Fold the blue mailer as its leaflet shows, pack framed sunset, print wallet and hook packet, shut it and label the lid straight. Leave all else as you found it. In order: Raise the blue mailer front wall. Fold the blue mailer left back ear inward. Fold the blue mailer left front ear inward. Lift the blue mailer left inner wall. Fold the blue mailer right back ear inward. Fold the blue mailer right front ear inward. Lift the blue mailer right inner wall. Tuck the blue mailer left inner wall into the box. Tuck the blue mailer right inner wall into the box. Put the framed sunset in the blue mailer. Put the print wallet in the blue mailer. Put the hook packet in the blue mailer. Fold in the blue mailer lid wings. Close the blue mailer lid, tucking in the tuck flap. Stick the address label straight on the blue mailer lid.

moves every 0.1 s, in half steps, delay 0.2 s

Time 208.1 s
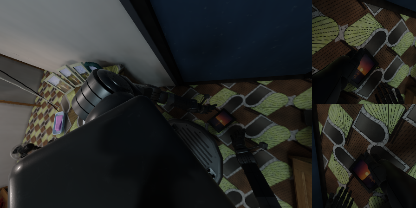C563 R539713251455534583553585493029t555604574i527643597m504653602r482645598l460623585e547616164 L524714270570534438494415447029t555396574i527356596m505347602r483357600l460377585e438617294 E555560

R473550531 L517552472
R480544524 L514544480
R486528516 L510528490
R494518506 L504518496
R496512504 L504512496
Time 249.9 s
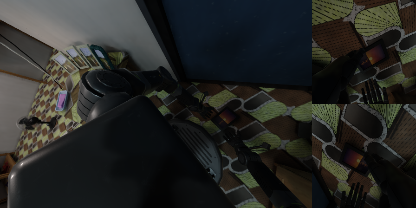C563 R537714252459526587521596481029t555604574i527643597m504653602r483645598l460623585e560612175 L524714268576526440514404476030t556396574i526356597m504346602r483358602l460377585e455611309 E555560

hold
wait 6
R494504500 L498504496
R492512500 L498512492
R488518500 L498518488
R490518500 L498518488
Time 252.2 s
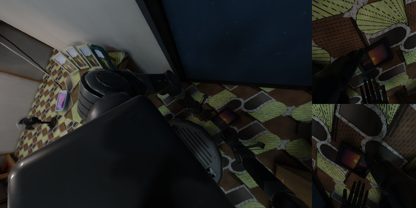C563 R534720252459526587521596481029t555604574i527643597m504653602r483645598l460623585e557613183 L523720265576526440514404476030t556396574i526356597m504346602r483358602l460377585e462613304 E555560

R496506502 L500506494
R496506500 L500506496
R496506502 L500506496
R496506500 L502506496
R498506502 L500506496
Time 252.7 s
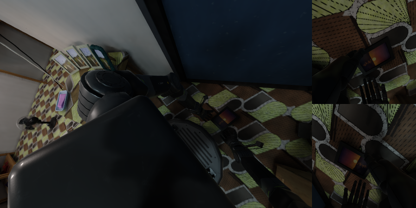C563 R533722253459526587521596481029t555604574i527643597m504653602r483645598l460623585e555614186 L523722264576526440514404476030t556396574i526356597m504346602r483358602l460377585e465614301 E555560

R498504500 L500506498
hold
hold
R500498500
hold
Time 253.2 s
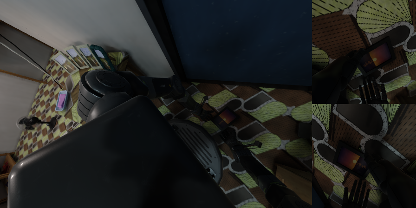C563 R532724253459526587520596481029t555604574i527643597m504653602r483645598l460623585e553615188 L524724264576526440514404476030t556396574i526356597m504346602r483358602l460377585e467615298 E555560

hold
hold
hold
L498496500
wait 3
R498498500
R498498502 L502498498
R496498504 L504498496
R496498504 L506496494
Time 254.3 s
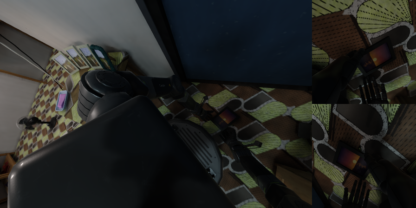C563 R532724253459526587521596481029t555604574i527643597m504653602r483645598l460623585e553615189 L523724264576526440514404476030t556396574i526356597m504346602r483358602l460377585e466615298 E555560

R494498506 L504496494
R494498506 L504498494
R494498506 L504498496
Rm500499502 Lm500499498
hold
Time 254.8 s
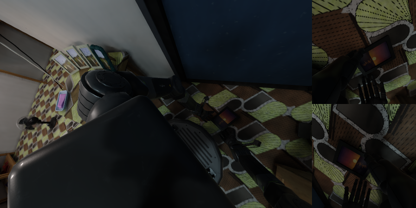C563 R532724254459526587521596481030t555604574i527643597m504654601r483645598l460623585e552615189 L524724263576526440514404476030t556396574i526356597m504346602r483358602l460377585e467615297 E555560

R498496502 Lm500501501
Rm500498502 Lm499503503
hold
Rm500498503 Lm499503504
L502496496
R496496502 L502496494
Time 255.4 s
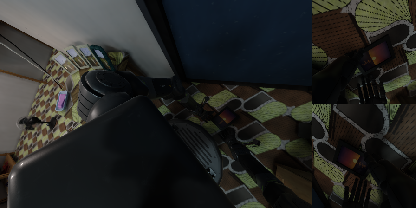C563 R531724254459527587521596480030t555604574i527643597m504654601r483645598l460623585e552615190 L525724263576527440514404475030t556396574i526356597m504345600r483358602l460377585e467615297 E555560

R494494504 L504494492m500504504
R492492506 L504492492
R492490506 L506490492m499505505
R492486506m499496504 L504486492m499505506
R492480506 L504478492m499504506
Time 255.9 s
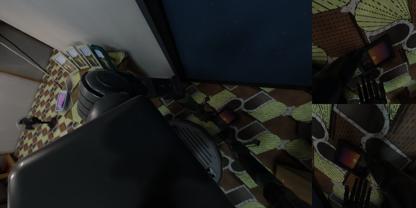C563 R531724255459527587521596480030t555604574i527643597m505655600r483645598l460623585e552615189 L525724262576527440515404475031t556396574i526356597m505344599r483358602l460377585e467615297 E555560

R492470504m498496504 L504468492m499505506
R492460504m498494506 L504458492m499507508
R492450504 L502450492m499506507
R492444506m498494506 L504444494m498508509
R494440506m498494506 L504440496m498509510
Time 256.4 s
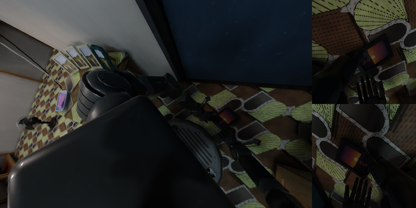C563 R530719255459528587521596480031t555604574i527643597m505657597r483645598l460623585e554615182 L526719261576528441515404475031t556396574i526356597m505344598r483358602l460377585e459615301 E555560

R496440506m498493508 L506438498
R498440506 L506438498m498509510
R498442506m498492509 L506442496
R498444510m498492509 L508446498m499509509e472492509
R500448510m498492510 L512448498e482490514
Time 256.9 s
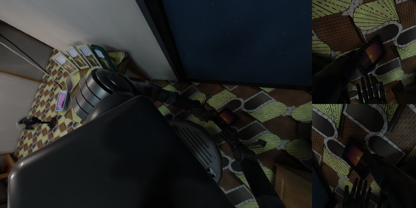C563 R531708255459528587522595479031t555604574i527643597m505656597r483645598l460623585e548616163 L526707262575528441515405474030t556396574i526356597m504346601r483358602l460377585e439616297 E555560

R504452516m498491510 L516452504
R512456518m498491510 L522454506
R517458526m498490511 L530460513
R525460532 L538460519
R531464537m498490511 L542464523
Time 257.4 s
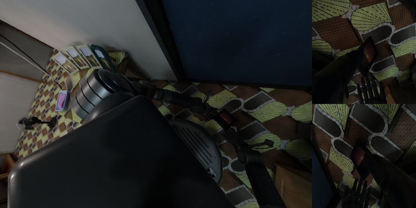C564 R534697257459529587522595479030t555604574i527643597m504655599r483645598l460623585e548614157 L528697264575528441515405474030t556396574i526356597m505347602r483358602l460377585e433614299 E555560

R531468539m498489512 L544466525
R533470539e535492527 L546470525m498508508
R533474541m499489512e535490531 L546472525
R535478541e533492535 L546478525
R533482541e527492537 L547480527m498509509
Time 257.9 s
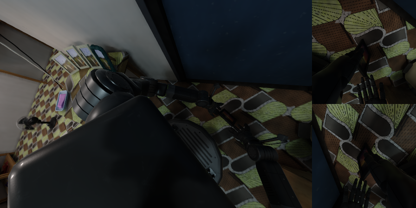C563 R542690264459529587522595479030t555604574i527643597m504654601r483645598l460623585e554612160 L537689271575528441515405474030t556396574i526356597m505346601r483358602l460377585e437613304 E555560

R531486539m499491509 L544486523m498509510
R527488537 L540488521
R519492530 L532492513m498510511e532496513
R512492524 L526494509
R502494516m499490510 L518494500
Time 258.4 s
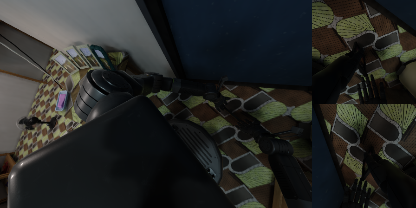C563 R552687271459528587522595479030t555604574i527643597m504654602r483645598l460623585e560610167 L546686279575528441515405474030t556396574i526356597m505345600r483358602l460377585e445612308 E555560

R496494510
Rm498490510 Lm498510510
Rm498490510
Rm498489510
Lm498511510
